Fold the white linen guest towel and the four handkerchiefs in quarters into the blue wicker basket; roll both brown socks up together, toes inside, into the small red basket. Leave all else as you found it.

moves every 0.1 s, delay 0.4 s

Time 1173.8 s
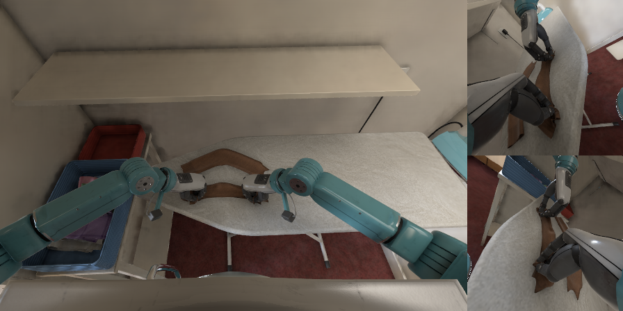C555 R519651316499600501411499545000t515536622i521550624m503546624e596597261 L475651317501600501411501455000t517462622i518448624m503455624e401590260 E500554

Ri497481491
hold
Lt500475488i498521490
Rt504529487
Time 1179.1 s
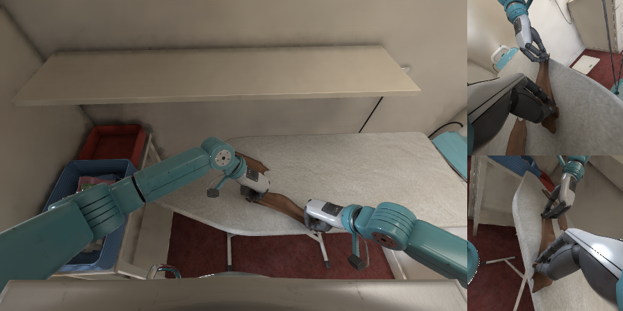C555 R560649295500600500433500574000t515536623i521548625m503545624e626579231 L519649317500600500400500510000t519460623i522447626m504458623e438591282 E500554

hold
R500501500 L500502500
R500502500 L500503500
R500503500 L500503500
R500503500 L500503500
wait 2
R501501499t504528488i498481490 L498501500m501505497
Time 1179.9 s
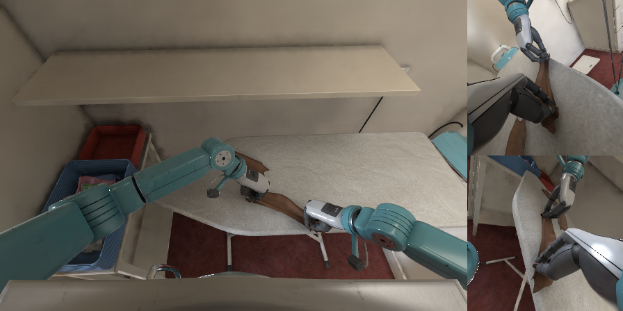C555 R559649295500600500433500574000t515536623i521548625m503545624e626579231 L519650317500600500400500510000t519460623i522447626m504458623e438591282 E500554

R502501498t503518494i499492496m501500498 L497501500t499486494i498512495m500497500
R503501498t501497500i500512501m501517501 L496501500t497506500i499492499m499484502
R503501497t500481501i500523501m500524501 L496502500t496521502i500481500m499469502
R503501497t500477501i500526500m501523501 L496502501t496526502i500481500m500470502
R502500498t500482501i500524499m501516500 L496500501i501479499m501479500
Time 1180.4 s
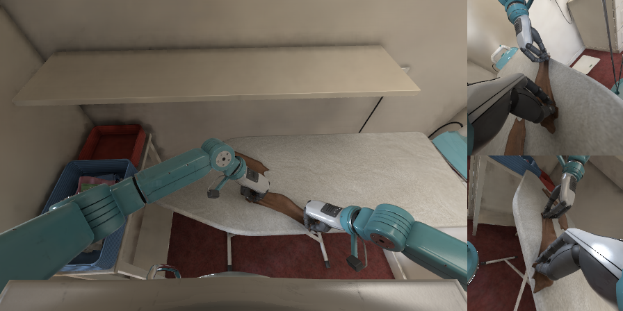C555 R560650295500600500433500574000t515536623i521548625m503545624e626579231 L519650317500600500400500510000t519460623i522447626m504458623e438592282 E500554

R502500499t500493500i500518498m502514500 L497500500t499511500i500483499m501487500
R502500498i499511498m501511500 L498501500i501487499m501492500
R502500498i500499500 L498501501t499500500i500493499m500496500
R501500498i500494501 L497500500t500498500
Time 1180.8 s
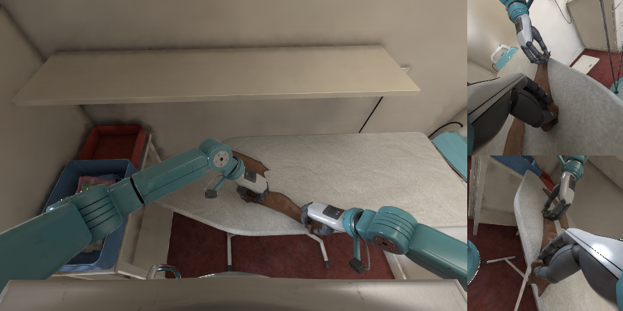C555 R561650294500600500433500574027t515524624i521566626m503566625e627578230 L518650317500600500400500510027t516474624i521434625m504432625e437592281 E500554

R502501498m500501500 L497500500t500492499i500502500m499500500
R502501497i500496501m500497500 L497501501t501485498i500510501m500504500
R502500497m500496500 L497501501t502477495i499516500m500508499
R502500498m500495500 L496500501t502477494i499517499m500509499
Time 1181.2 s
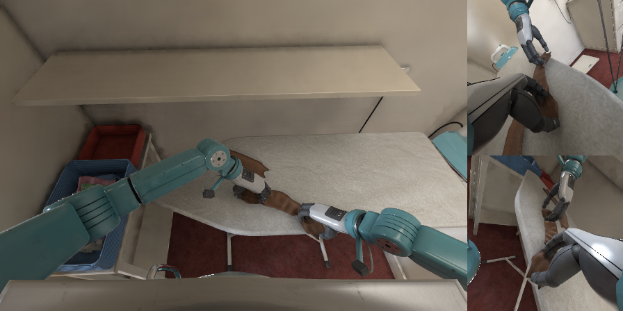C555 R562650293500600500433500574050t515517624i521583624m505580625e627577229 L516650317500600500400500510051t515485624i521417624m505421625e436592281 E500554

R502501498m500496500 L496500500t501487497i500511499m500507499
R502501498m499497500 L497500500t500499501i500503500m500504500
Lt499505503
R501500499m499498500 Lt499507503i500498501m500502501
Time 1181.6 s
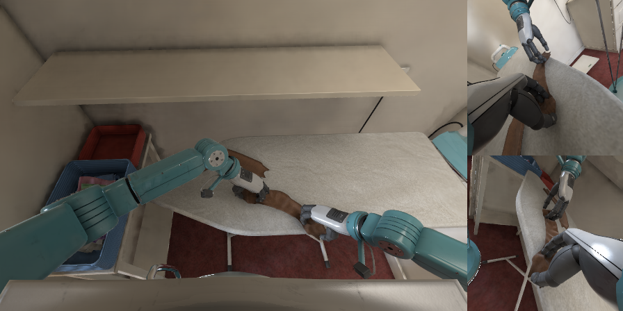C555 R562650292500600500433500574046t515517624i521577625m505579625e628576229 L515650317500600500400500510032t516471622i521424625m504423624e435592281 E500554

Lt499506503i500498501
Rm500499500
Lt500503501
Ri501499500 L500501501m500501500
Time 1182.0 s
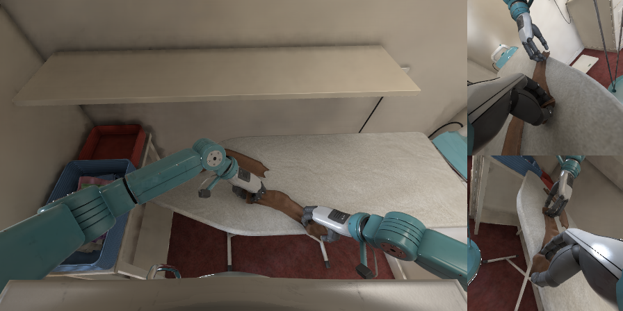C555 R563650292500600500433500574044t515517624i521577626m504576625e628575228 L514650317500600500400500510014t516460621i521433624m504430624e434592281 E500554

R500499500m501500500 L500499501
R500492500 L500492500t500501500i500499500
R500485500i500499500m500501500 L499485500i500499500
R500479500i499500500 L498480500t500501500
R499478502500499500500 L497478501500499500500t500510501i500499501m500498501
